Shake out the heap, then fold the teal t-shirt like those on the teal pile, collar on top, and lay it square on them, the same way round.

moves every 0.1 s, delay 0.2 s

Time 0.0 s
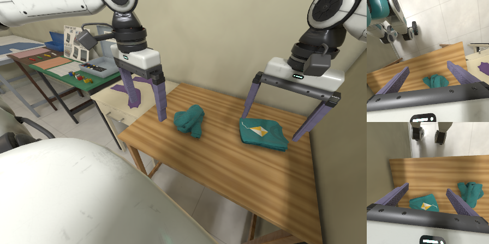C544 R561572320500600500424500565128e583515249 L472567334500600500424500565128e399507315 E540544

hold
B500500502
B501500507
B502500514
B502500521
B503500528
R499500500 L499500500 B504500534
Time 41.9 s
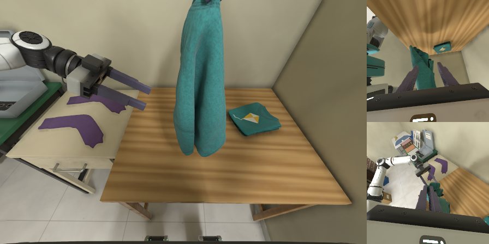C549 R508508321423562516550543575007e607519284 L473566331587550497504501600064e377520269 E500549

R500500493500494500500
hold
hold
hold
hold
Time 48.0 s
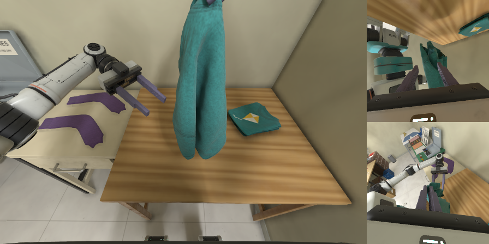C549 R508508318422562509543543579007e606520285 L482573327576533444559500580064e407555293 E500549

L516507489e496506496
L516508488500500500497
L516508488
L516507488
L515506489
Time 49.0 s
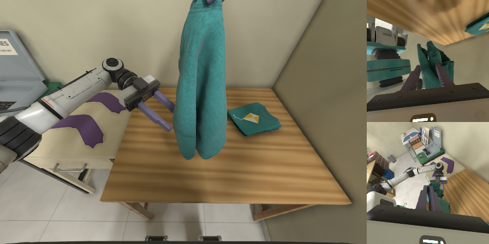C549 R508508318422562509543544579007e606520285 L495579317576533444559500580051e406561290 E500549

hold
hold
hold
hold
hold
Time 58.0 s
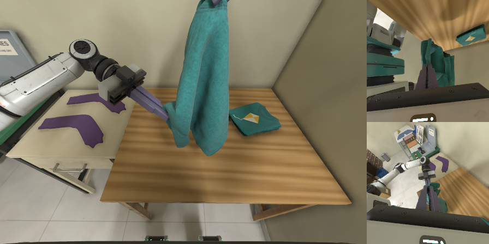C549 R512509324426566514550539578007e606519285 L488569317580549465538505592003e388551282 E500549

R506503510501502497500 L489484502502489508500
R506503511501503498500 L490483502502489508500
R506503511501503498500e501495498 L491482502502489509500
R506503511501503497500 L491482502503488509500
R507503511501503497500 L492483502503488509500
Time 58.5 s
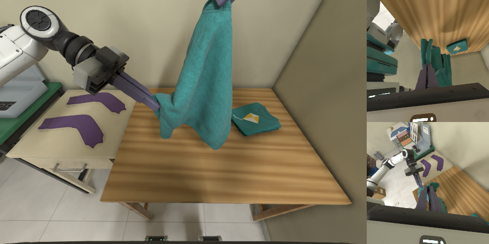C549 R516511331430569519555535576007e605517285 L482559318576564486514505599003e382541277 E500549

R506503511501502497500 L493483502502488509500
R506504512501502497500 L495482502502488509500
R506504512501503497500 L496482502503488509500
R506503512501503497500 L497482501503488509500
R506503512502503497500 L497482501502488509500e505475502
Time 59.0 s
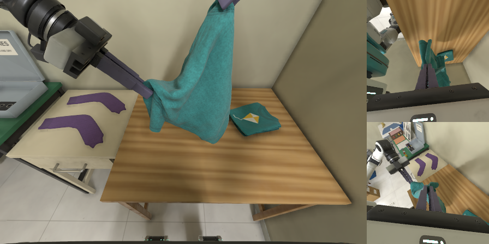C549 R519513336435572523560531574007e604516286 L479550319566575504493501600003e380531275 E500549

R506505512 L496482501502487509500
R506505512501502498500 L496482500502488509500
R505505513501503497500 L497483500502488509500
R505505513501503497500 L496484500502488508500
R506505511501503497500 L496484500503489508500
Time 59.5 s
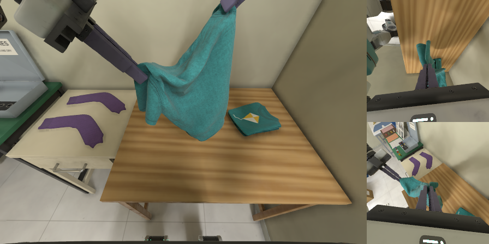C549 R522515343439575527565526572007e603515287 L477540319549584521470493595003e385518277 E500549

R506505511501503497500 L496484500503489508500
R505505512501502498500 L497484499502489508500
R504506512501502498500 L497484499502490508500
R504506511501502498500 L497485499502490508500
R504505510501502498500 L497486499502490507500
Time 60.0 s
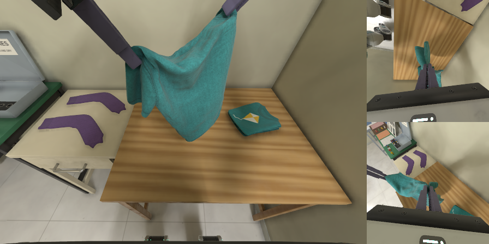C549 R525518350445577532570522568007e601515287 L475530319528589535451482585003e392506279 E500549

R504505510501502498500 L497486499502491507500
R504505509501502498500e500497499 L497487499502491507500
R504504509501502498500 L497488499501492506500e513478494
R504503508501502498500 L498490499501493505500e510477490
L499493499501496503500e506485492
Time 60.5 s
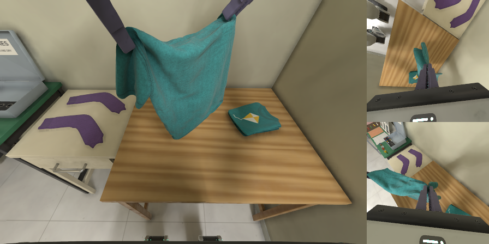C549 R527521355449579535573518566007e601514288 L473523319509591541440472575003e400495279 E500549

R500501502
hold
hold
hold
hold
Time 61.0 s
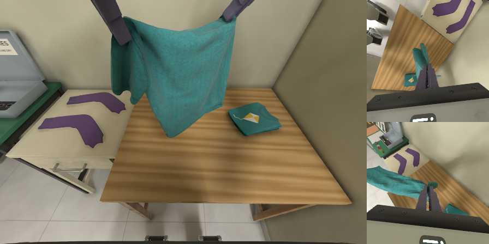C549 R527521357450579535574517566007e600514288 L473521318506591542438470573003e402491277 E500549

hold
hold
hold
hold
hold
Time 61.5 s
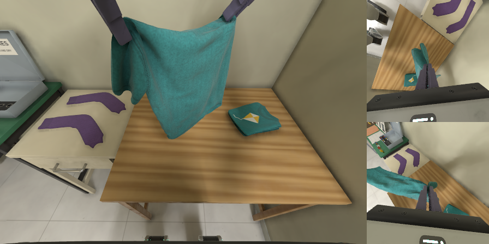C549 R527521357450579535573517566007e600514288 L473521318506591542439470573003e402491277 E500549

hold
hold
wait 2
R500501499
R498507494499502502500 L503497502501503501500
R497514490498504504500 L506494504503507501500
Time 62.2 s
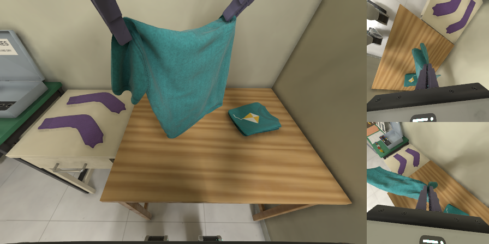C549 R527522356450579535573517566007e600514288 L473521318506591542439470573003e402491277 E500549

R497519487498505504500 L509493505503510502500
R495520486497506505500 L509492506504511502500
R494522485497506506500 L510491507504511502500
R495523483497506506500 L510490507504512502500
R495524482497507506500 L511490506504513503500
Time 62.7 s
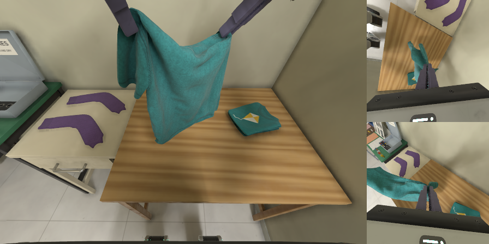C549 R525531350447576537578526557007e608522284 L477517321510588546453464581003e404491278 E500549

R494525482496507506500 L512490506505513503500
R494526482496507506500e515512487 L512490507505513502500
R494525483496507506500 L512490507504514502500
R494525482496507507500 L512489507504514502500
R494526482497507507500 L512490507505513502500
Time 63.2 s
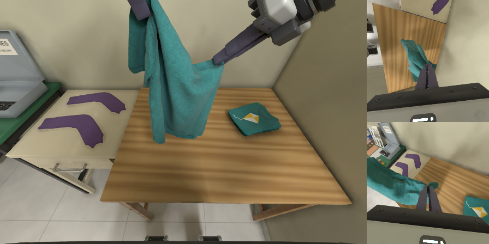C549 R522545340444572540581538544007e617530278 L483512325518585549476456586003e407491280 E500549

R495525483497506506500 L511490507505513502500
R495524483496506505500 L511490506504512503500
R495523485496506505500 L510491506504511503500
R495521486497506505500 L510492505504511502500e504498500
R496519486498505505500 L509492504503510501500
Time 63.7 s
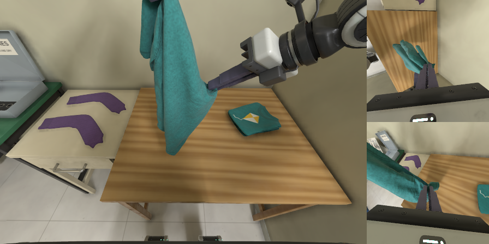C549 R519559331441568543581550531007e623537271 L490507328526583550500448586003e410491282 E500549

R496516488498504504500 L507493503503509501500
R498509493498503502500 L505495502
L501498502501502500500
hold
R500501500
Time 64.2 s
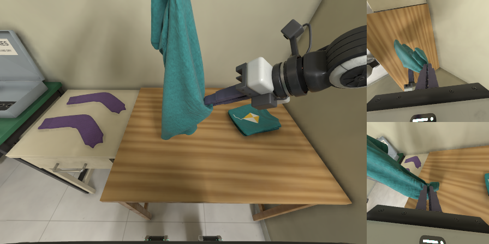C549 R517565326440566545580555524007e625540268 L493504330530581550512445583003e411491282 E500549

R500501500500500500533
hold
hold
hold
hold
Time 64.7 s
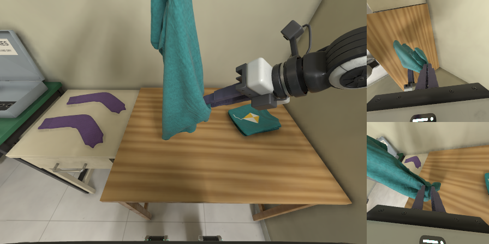C549 R517565326440566545580555524040e625540268 L493504330531581550511445583003e411491282 E500549

hold
hold
hold
R506498498496502502503
R512495495492504504506
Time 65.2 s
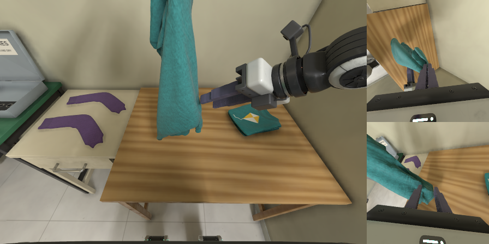C549 R517565326440566545580555524040e625540268 L493504330531581550511445583003e411491282 E500549

R515493494491505505500
R515493494490505506507
R515493494489506506500
R515494494488506506505
R513495495488506507500e506494487
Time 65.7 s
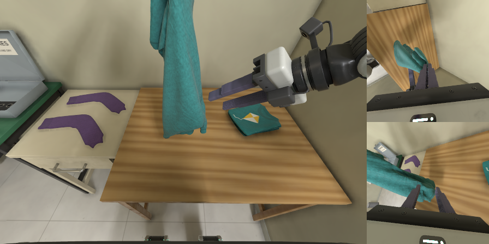C549 R526561323438568539575566504056e629539260 L493504330531581550511445583003e411491282 E500549

R511497497487507507500
R509498498487507507500
R508500498486507507500
R507500498486507507500
R507500499486508508500
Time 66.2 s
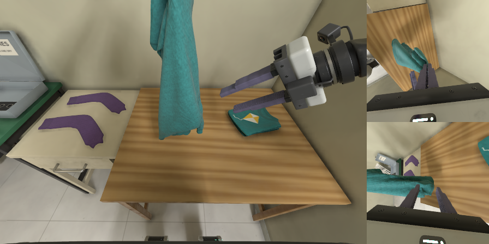C549 R531561321433568530564574477055e631538255 L493504330531581550511445583003e411491282 E500549

R507500499486508508500
R507500499485508508500
R506500499485508508500
R506500499485507508500
R506500500485508508500
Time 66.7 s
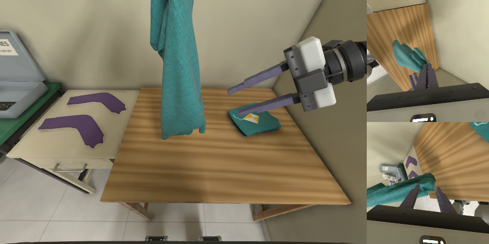C549 R535561320426564522547572448055e633539252 L493504330531581550511445583003e411491282 E500549

R505501500485508508503
R505501500485508508500
R505501501485508508500
R504502501485508508500
R503502501486508508500
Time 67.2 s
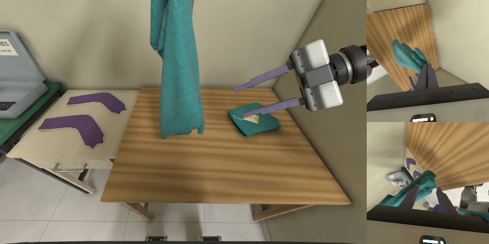C549 R537561320420558516529560425058e633540250 L493504330531581550511445583003e411491282 E500549

R503502501486507508500
R503503502486507507500
R503503502486507507500
R502503502486507507500
R502504503487507507500
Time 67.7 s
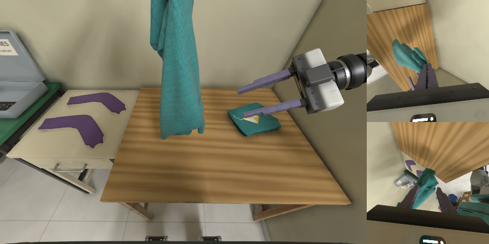C549 R539562321415550513509540409058e634541248 L493504330531581550511445583003e411491282 E500549

R501505503487507507500
R501504503488507507500
R501504503488506506500
R501505504489506506500
R500505504490506506500
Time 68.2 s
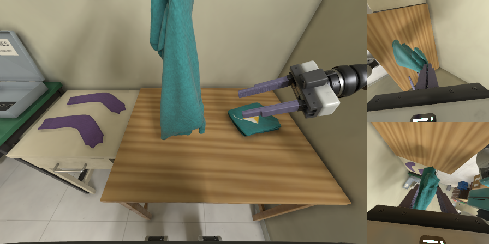C549 R540565323410542513493517402058e634542247 L493504330531581550511445583003e411491282 E500549

R500505504490505505500
R500504503491504505500
R500503502495503503500
hold
hold
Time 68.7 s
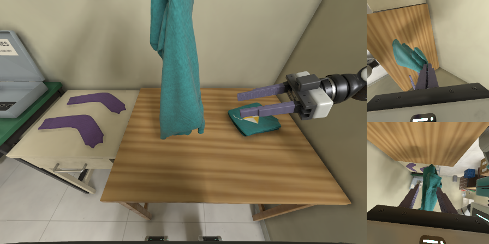C549 R540567325408536515484500401058e634544247 L493504330531581550511445583003e411491282 E500549

hold
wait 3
R498498500500497500500e499499505 L501500499500502500500
R496496500500494501500e497499511 L501500498500505500500
R494495500500492501500 L501500498500507500500
R494495499500492500500 L501499499500507500500
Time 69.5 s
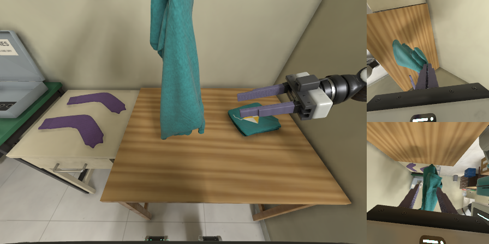C549 R539566325407536511488500401058e633543249 L493504330532581549514445582003e411491282 E500549

R494494499500492501500 L501499498500508500500
R494494500500491501500 L501500497500508500500
R493494500500490501500 L501500498500508500500
R493494499499490501500 L501500498500509500500
R493494499499490501500 L502500497500510500500
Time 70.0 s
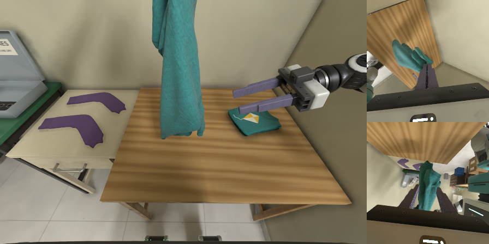C549 R536563324406534495505500400058e629545259 L494504329539581544526445579003e409494284 E500549

R493493499500489501500 L502500497500510500500
R493493499500489501500 L501500498499509500500
R493493500500490501497 L501500497499509500500
R494493500500490501500 L501500497500509500500
R494494499500490501500 L501500497501509500500
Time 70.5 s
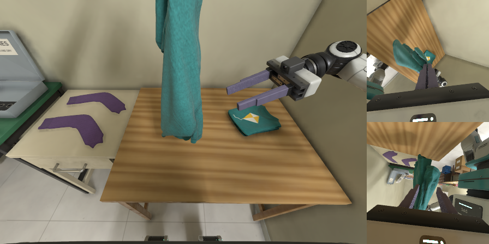C549 R532559324408533478523499403058e622546271 L494504327545582536539446574003e408497285 E500549

R494494499500490501500e482504520 L501500497500509500500
R494494500500491501500e482505518 L501500497500508500500
R495495499500491500500 L501500498500508500500
R495495499500492500500 L501500498500508500500
R495495500500493501500 L501500498500507500500
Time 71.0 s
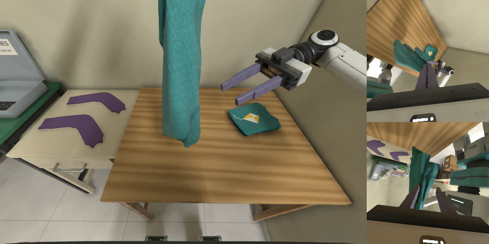C549 R529556324413531461541500409055e612548281 L495504326550581529551445567003e408499287 E500549

R496496500500493501500 L501499498500505500500
L501500499500503500500
hold
hold
hold
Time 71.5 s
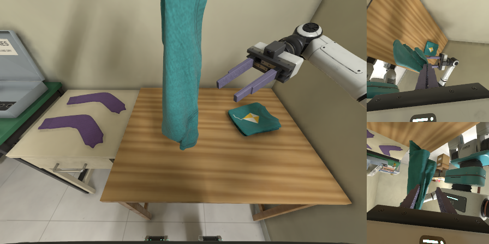C549 R527554324418530452550500414055e607547286 L495504325553581523557445561003e409501288 E500549

hold
hold
hold
hold
hold
hold
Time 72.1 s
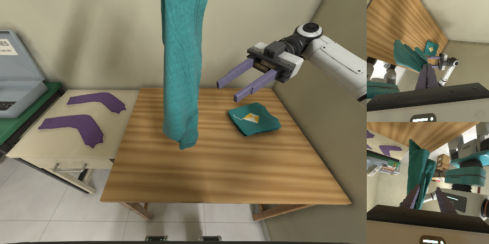C549 R527554324418530452550500414055e607547286 L495504325553581524557445561003e409501288 E500549

hold
hold
hold
hold
hold
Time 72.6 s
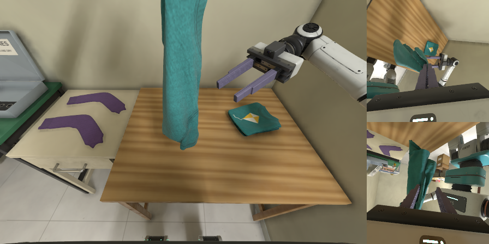C549 R527554324418530452550500414055e607547286 L495504325553581524557445561003e409501288 E500549

hold
R499500501500502500500 L498500503503501503500
R497500502500505500500 L496501506507502506500e500494496
R497500503500506499500 L495502507510503507500
R496500503500507499500 L495502508511503508500
R496500504500508500500 L494502510511503508500
R497501504500508500500 L495502510511503509500
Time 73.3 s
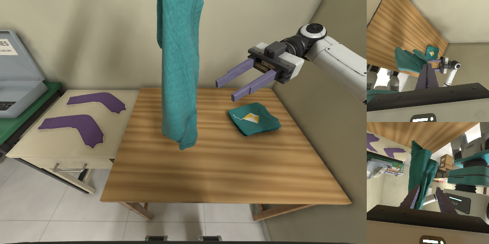C549 R526554325414531459543500410055e610547283 L493505328546583533565444552003e409498286 E500549

R496501505500508500500 L494501510512503510500
R495500505500508500500 L494501510513503510500
R496500504500509499500 L494502511514504510500
R496501504500509499500e512496488 L493502511514504510500
R496501505500509499500 L493501511514504511500
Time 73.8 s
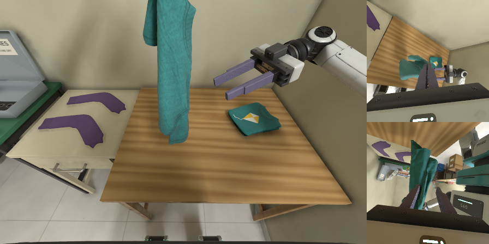C549 R524554327409532475526500403055e615548278 L490506335532580551579448532003e409496285 E500549

R496501505500509500500 L493501512514504511500
R496501505500510500500 L494501512514504511500
R496501505500510499500 L494501511514504511500e495498496
R496500505500509499500 L494500511514503511500e494497495
R496501505500509499500 L494500511514503510500
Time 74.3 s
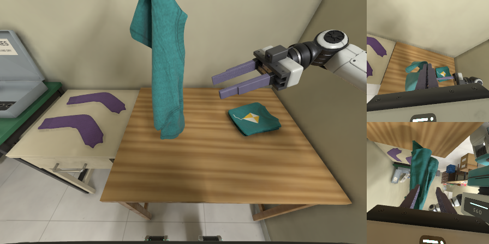C549 R521555330406533492509499400055e621547272 L486507341521569569590459513003e407496284 E500549

R496501505500509500500 L494500511514504510500
R496501505500509500500 L495500511514504511500
R497501504500509499500 L495500510513504510500
R497501504500509499500 L495500510512504510500
R497500504501508500500 L495500509512503510500
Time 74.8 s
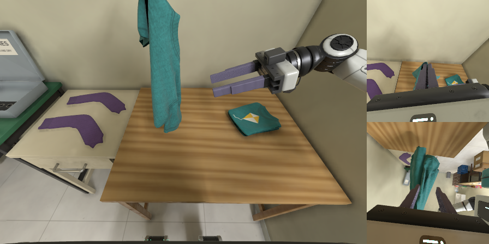C549 R519556333406534508491499400055e624546267 L483507347515553584597476498003e404497282 E500549

R497500505501508500500 L496500509512503509500
R498500504500508499500 L496500508511503508500
R497500503500507499500 L496499507511503508500
R498501503500506500500 L496499507510503508500
R498500503500505500500 L497499506509502507500
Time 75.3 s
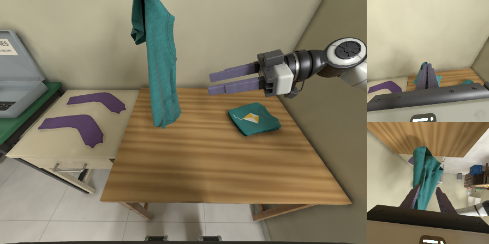C549 R518556335409535520478500402055e627544264 L481507351512537592599493490003e400499282 E500549

R499500502500503500500 L499500504
hold
L500500500500500500500
hold
hold
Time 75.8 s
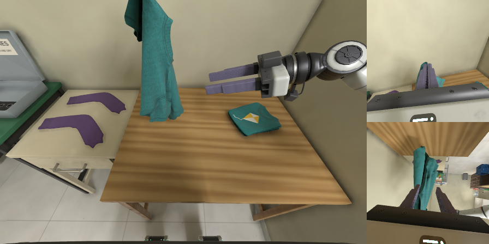C549 R517556335410535525473500404055e627544263 L480507353512530595599500488003e399500282 E500549

hold
hold
hold
hold
hold
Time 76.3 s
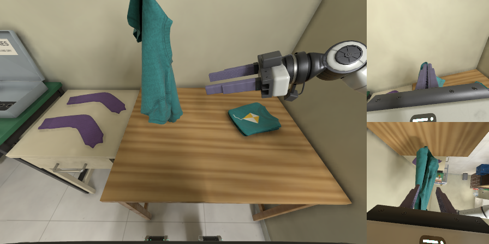C549 R517556335410535525473500404055e627544263 L480507352512530595599500488003e399500282 E500549

hold
hold
hold
hold
hold
